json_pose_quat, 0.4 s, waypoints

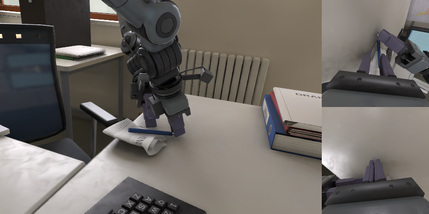R 563 -11 24, 22 37 -90, 54 -82 -20, 6. L 493 7 34, 37 -78 -50, 21 -46 87, 28. Base. Camera 599 -557 291, -14 92 -36, 98 18 7
{"right": {"position": [0.563, -0.011, 0.024], "rotation": [0.151, -0.940, -0.262, -0.157], "gripper": 0.006}, "left": {"position": [0.493, 0.007, 0.034], "rotation": [0.487, 0.846, 0.187, 0.109], "gripper": 0.028}, "base": [0.000, 0.000, 0.000]}

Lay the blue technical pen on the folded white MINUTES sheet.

{"right": {"position": [0.563, -0.010, 0.023], "rotation": [0.161, -0.934, -0.260, -0.183], "gripper": 0.004}, "left": {"position": [0.491, 0.014, 0.036], "rotation": [0.490, 0.850, 0.166, 0.097]}}
